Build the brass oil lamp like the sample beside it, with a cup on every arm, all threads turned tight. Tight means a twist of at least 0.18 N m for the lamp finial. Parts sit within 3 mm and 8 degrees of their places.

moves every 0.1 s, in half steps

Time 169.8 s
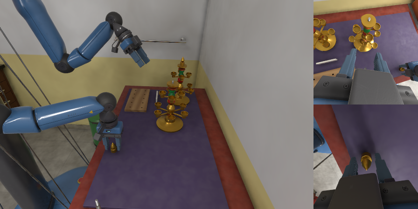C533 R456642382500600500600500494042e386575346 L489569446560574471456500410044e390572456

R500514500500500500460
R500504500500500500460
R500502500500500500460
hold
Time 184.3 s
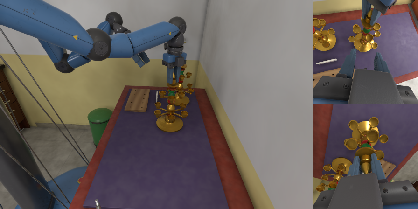C533 R522584430501600499409500458026e454534388 L489569446560574471456500410044e390572456

R497502500501608499500
R499502501501608499500
R499502501501608499500
R499502501501608499500
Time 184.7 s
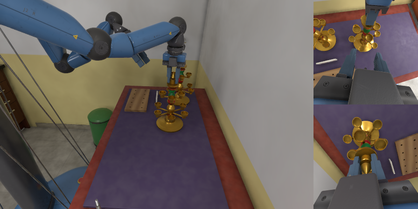C533 R522584430500600499407500538026e454533388 L489569446560574471456500410044e390572456

R499502501500600500500
R499500501500562500500
hold
hold
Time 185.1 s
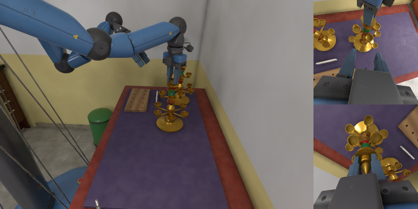C533 R522584430500600499428500570026e454533388 L489569446560574471456500410044e390572456

R499500501500500500500
hold
R499500501500500500512
hold
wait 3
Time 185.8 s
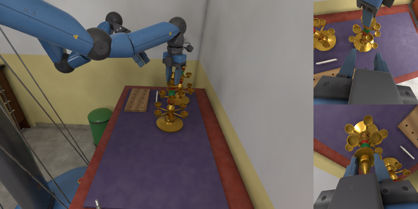C533 R521584431500600499428500570038e454533388 L489569446560574471456500410044e390572456

hold
R499500499500492500500
R499500499500454500500
R500500500500414500500
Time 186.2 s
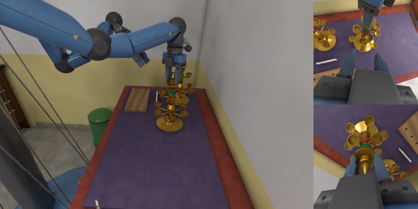C533 R521585431500600499423500564038e454533388 L489569446560574471456500410044e390572456

R500498500500396500500
R500498500500394500500
R500500500500392500500
R500500500500392500500
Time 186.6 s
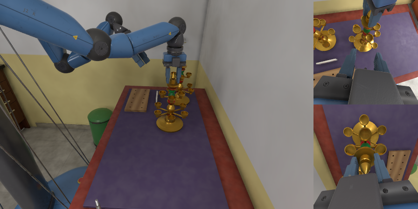C533 R521585431500600499402500481038e454534388 L489569446560574471456500410044e390572456

R500500500500392500500
R500500500500392500500
R499498499500394500500
R499498499499394499500
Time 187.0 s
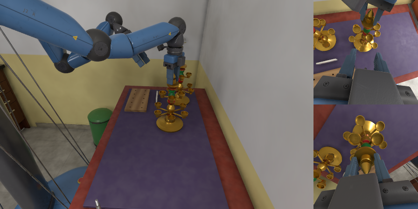C533 R521585431501600500447500415038e454534388 L489569446560574471456500410044e390572456

R500500500499392499500
R500500500499392501500
R500500500499392501500
R500500500500392500500
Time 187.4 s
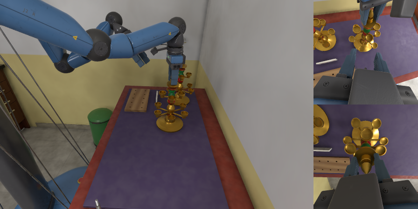C533 R521585431501600500516500401038e454534388 L489569446560574471456500410044e390572456

R499500499500392500500
R499498499500394500500
R500498500500394500500
R500498500500392500500
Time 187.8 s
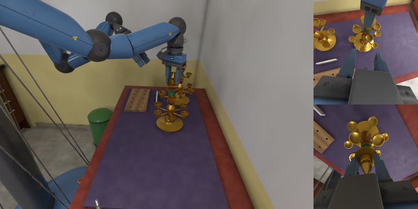C533 R521585431500600501588500453038e454534388 L489569446560574471456500410044e390572456

R500500500497392500500
R500500500499392499500
R499498501500392500500
R499498499500392500500
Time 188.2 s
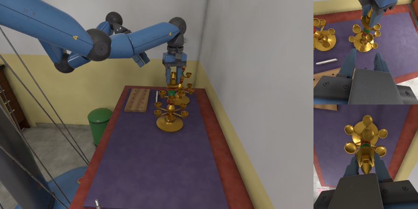C533 R521585431500600500594500533038e454534388 L489569446560574471456500410044e390572456

R499500499500392500500
R500500500500392500500
R500500500500394500500
R500498500499394499500
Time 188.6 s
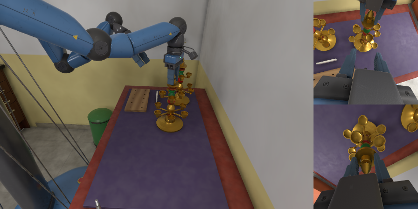C533 R521585431500600500549500587038e454533388 L489569446560574471456500410044e390572456

R500500500499392499500
R499500501500400500500
R499498499500438500500
R499498499
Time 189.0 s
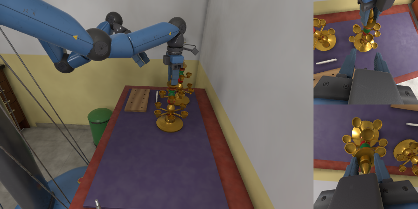C533 R521585431500600500474500596038e454534388 L489569446560574471456500410044e390572456

hold
R500500500500500500462
hold
hold
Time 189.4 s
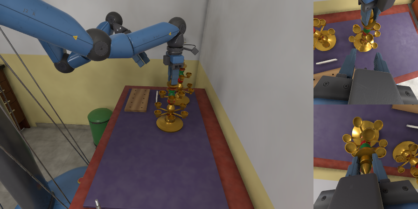C533 R521585430500600500472500596031e454534388 L489569446560574471456500410044e390572456

hold
hold
hold
R499498501500508500500
R499498501500546500500
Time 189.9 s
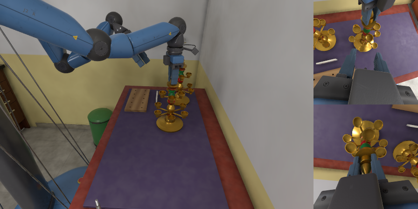C533 R521585430500600499475501597026e454534388 L489569446560574471456500410044e390572456

R499498501500586500500
R500500500500604500500
R500500500500608500500
R500500500500608500500
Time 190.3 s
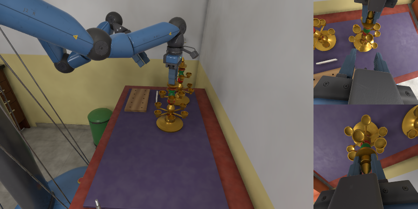C533 R521585431500600499546501589026e454533388 L489569446560574471456500410044e390572456

R500500500501608499500
R500500500501608499500
R499500499501608499500
R499500499501608499500
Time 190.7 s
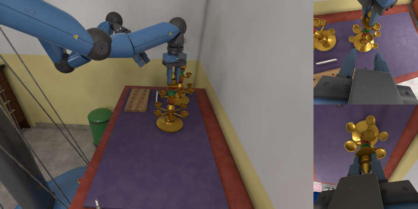C533 R522585431500600500596500527026e454533388 L490569446560574471456500410044e390572456

R499500499501608499500
R497500500501606499500
R497500500501608499500
R497500500501608499500
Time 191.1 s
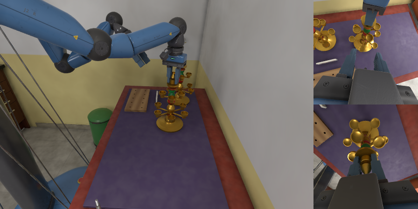C533 R522585431500600500590500457026e454534388 L490569446560575471456500410044e390572456

R497500500501608499500
R497500500500608500500
R496500499500608500500
R496500499500608500500
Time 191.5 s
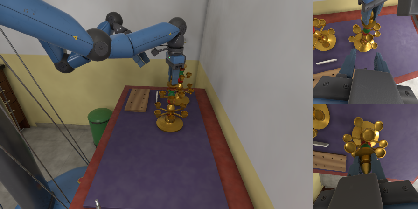C533 R522585430501600500520500402026e454534388 L490569446560575471456500410044e390572456

R497500500500608500500
R496500501500608500500
R496500501501606499500
R496500501501608499500
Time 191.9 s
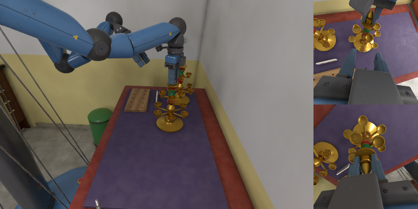C533 R522585430501600499442500419026e454534388 L490569446560575471456500410044e390572456

R496500501501608499500
R496500501501606499500
R497500503501608499500
R497500503501608499500
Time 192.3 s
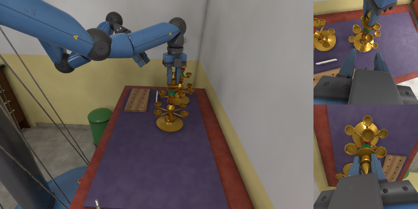C533 R522585430500600499401500487026e454533388 L490569446560575471456500410044e390572456

R497500503501608499500
R497500503501608499500
R499500501501600499500
R499500501501562499500
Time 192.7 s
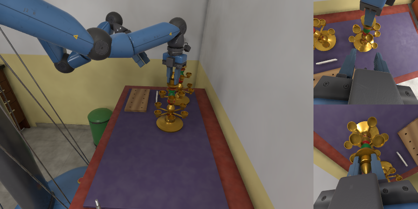C533 R521585430500600499422500563026e454533388 L489569446560575471456500410044e390572456

hold
hold
hold
R499500501501500499512
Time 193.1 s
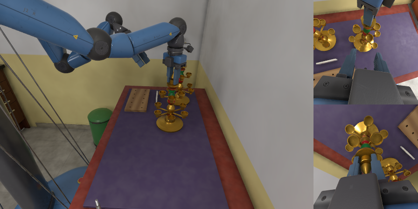C533 R521585430500600499428500570026e454533388 L489569446560574471456500410044e390572456

hold
hold
R499498501499500499500
R500498500499476499500
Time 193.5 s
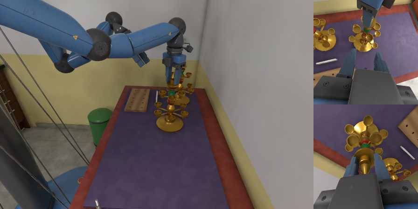C533 R521585431500600499427501568038e454534388 L489569446560574471456500410044e390572456

R501498499500432500500
R501500499500402500500
R500500500500394500500
R500500500500392500500
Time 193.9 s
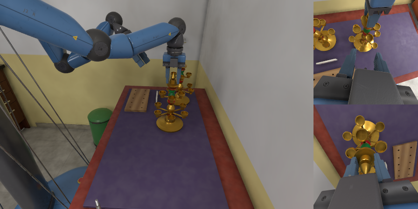C533 R521585430501600499400501502038e454534388 L489569446560574471456500410044e390572456

R500498500499392501500
R500498500499392501500
R499498501500392500500
R500500500500392500500
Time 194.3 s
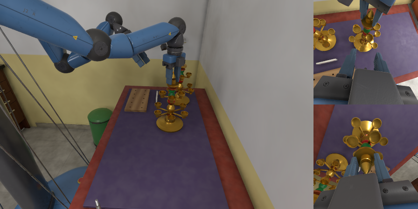C533 R521585431501600500431500428038e454534388 L489569446560574471456500410044e390572456

R499500499500392500500
R499500499500394500500
R500500500500394500500
R500500500500392500500
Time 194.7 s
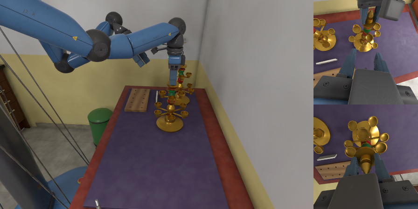C533 R521585431501600500505500400038e454534388 L489569446560574471456500410044e390572456

R500498500499392501500
R500500500497392500500
R500500500500392500500
R497498500500392500500
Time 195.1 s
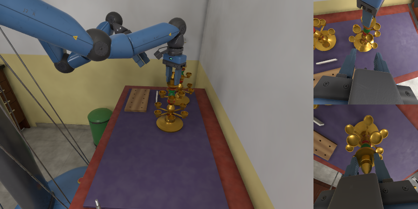C533 R521585431500600500577500436038e454534388 L489569446560574471456500410044e390572456

R499498499500392500500
R500500500500392500500
R500500500500394500500
R500498500500394500500
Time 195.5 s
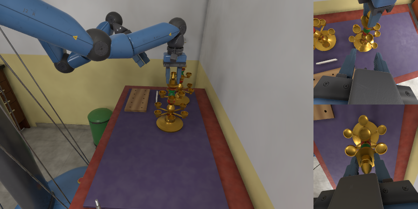C533 R521585431500600500599500513038e454534388 L489569446560574471456500410044e390572456

R500498500499392499500
R500498500499392499500
R497500500500392500500
R499500499500392500500
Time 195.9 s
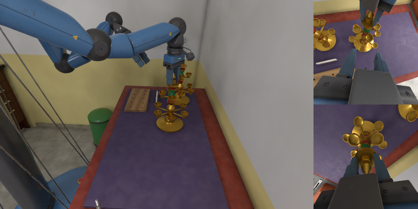C533 R521585431500600500558500582038e454534388 L489569446560574471456500410044e390572456

R500500500500392500500
R500500500499394501500
R500498500500394500500
R500498500500416500500
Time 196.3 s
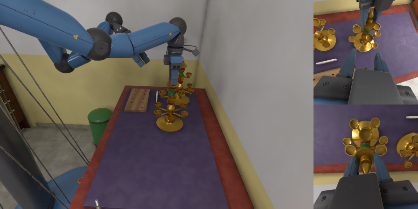C533 R521585431500600500482500598038e454533388 L489569446560574471456500410044e390572456

R499500499500460500500
hold
hold
R500500500500500500462
hold
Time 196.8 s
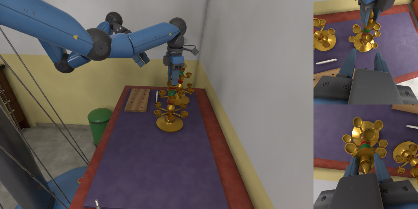C533 R521585430500600500472500596038e454533388 L489569446560574471456500410044e390572456

hold
hold
hold
hold
R499498501500526500500
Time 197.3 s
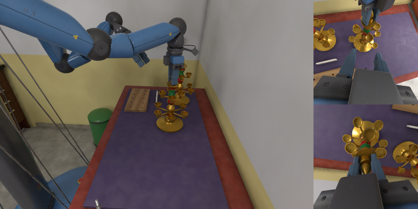C533 R521585430500600500472500596026e454533388 L489569446560574471456500410044e390572456

R499498501500570500500
R499498501500598500500
R500498500500606500500
R500498500500606500500
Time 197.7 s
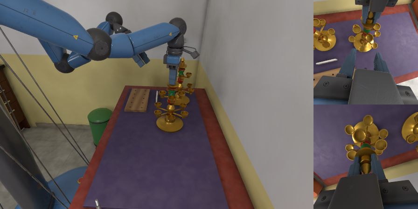C533 R521585430500600500536500593026e454533388 L490569446560574471456500410044e390572456

R500498500500608500500
R500498500500608500500
R499498499501608499500
R499498499501608499500
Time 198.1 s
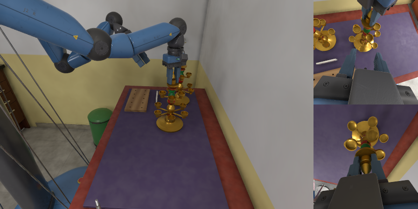C533 R522585431500600500593500537026e454534388 L490569446560574471456500410044e390572456

R499498499500608500500
R497498500500608500500
R497498500500606500500
R497498500500606500500
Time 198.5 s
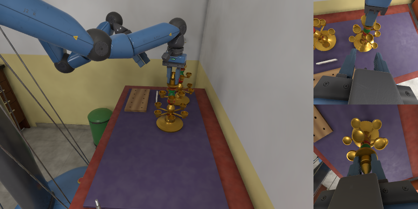C533 R522585431500600500594500466026e454534388 L490569446560574471456500410044e390572456

R497498500500608500500
R497498500500608500500
R497498500500608500500
R497498500500608500500
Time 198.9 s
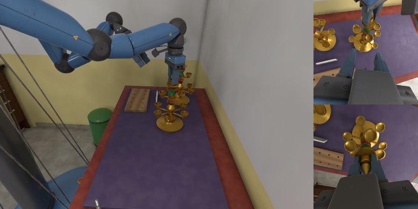C533 R522585431500600500540500408026e454534388 L490569446560575471456500410044e390572456

R497498500501608499500
R497498500501608499500
R497498500500608500500
R496498501500606500500
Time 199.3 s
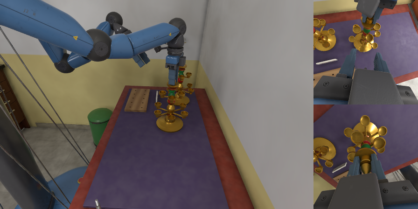C533 R522585430501600500450500413026e454534388 L490569446560575471456500410044e390572456

R496498501501606499500
R496498501501608499500
R496498501501608499500
R497498503501608499500
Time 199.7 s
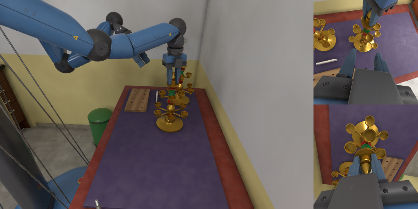C533 R522585430500600499403500478026e454534388 L490569446560575471456500410044e390572456

R497498503501606499500
R499498501501608499500
R499498501501608499500
R499498501501582499500
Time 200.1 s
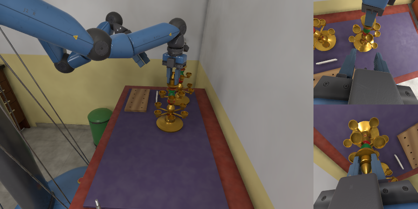C533 R521585430500600499417500556026e454533388 L489569446560575471456500410044e390572456

R499498501500540500500
hold
hold
R499498501500498500512
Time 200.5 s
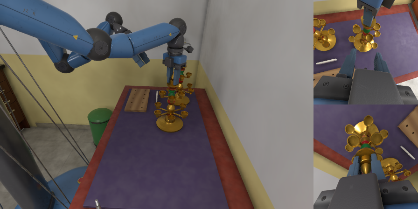C533 R521585430500600499428500570026e454533388 L489569446560574471456500410044e390572456

hold
hold
hold
hold
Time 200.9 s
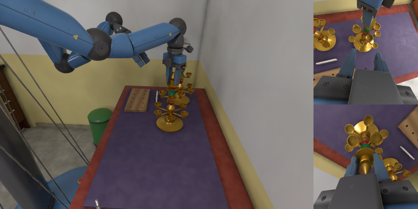C533 R521585431500600499428500569038e454533388 L489569446560574471456500410044e390572456

hold
R500500500500494500500
R500500500500456500500
R499500499500414500500
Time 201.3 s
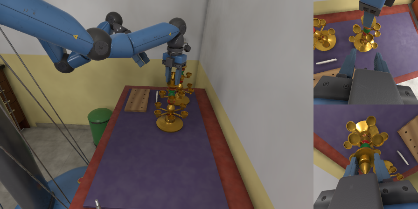C533 R521585431500600499419500558038e454533388 L489569446560574471456500410044e390572456

R499500499499396499500
R500500500499392499500
R500498500500392500500
R500498500500394500500
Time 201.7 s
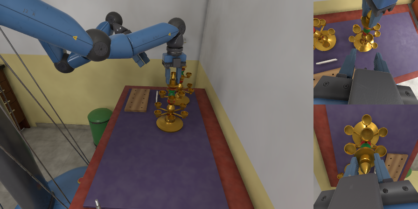C533 R521585431501600499402501481038e454534388 L489569446560574471456500410044e390572456

R500500500499392501500
R499500499499392501500
R500500500500392500500
R500500500500392500500
